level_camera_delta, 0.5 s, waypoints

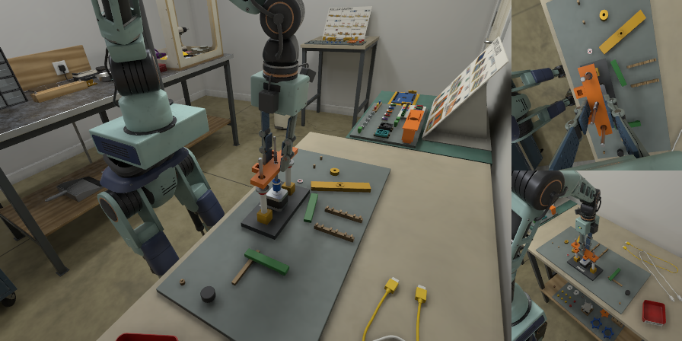R 22 317 546, -7 100 6, 84 9 -54, 32. Base. Camera 475, -4 53 84, 100 7 0

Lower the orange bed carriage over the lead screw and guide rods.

R500502500500496500468 B500500500
